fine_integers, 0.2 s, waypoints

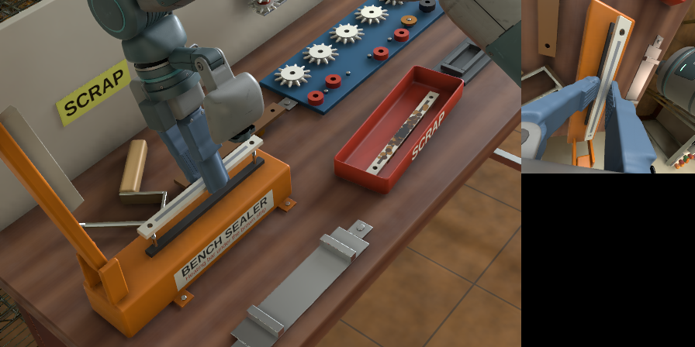R 536 292 101, -29 -14 -95, -86 -39 33, 15. Base. Camera -109 459 740, 68 -24 -69, -41 -91 -8
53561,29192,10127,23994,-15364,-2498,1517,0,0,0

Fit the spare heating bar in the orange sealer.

53489,29173,9881,23952,-15474,-2505,966,19,11,0
